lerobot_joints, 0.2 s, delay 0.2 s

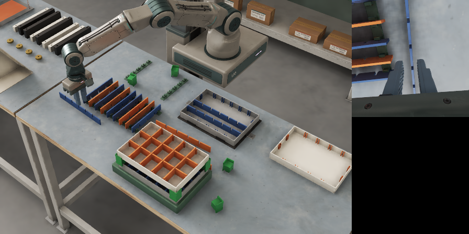R joints 101 59 -22 56 20 68 -119, -178 -633 70, -1 1 -100, -3 -100 -1, 20. Torso joints 529. Base. Camera 1010 -1481 1345, -46 55 -70, 77 63 0
{"j1.pos": 100.5, "j2.pos": 59.4, "j3.pos": -22.3, "j4.pos": 56.3, "j5.pos": 20.2, "j6.pos": 67.8, "j7.pos": -118.5, "grip.pos": 18, "t1.pos": 529.3, "forward.pos": 0.0, "left.pos": 0.0, "turn_left.pos": 0.0}

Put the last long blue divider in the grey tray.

{"j1.pos": 100.5, "j2.pos": 59.8, "j3.pos": -22.2, "j4.pos": 56.7, "j5.pos": 20.4, "j6.pos": 66.6, "j7.pos": -118.2, "grip.pos": 18, "t1.pos": 529.3, "forward.pos": 0.1, "left.pos": 0.0, "turn_left.pos": 0.0}
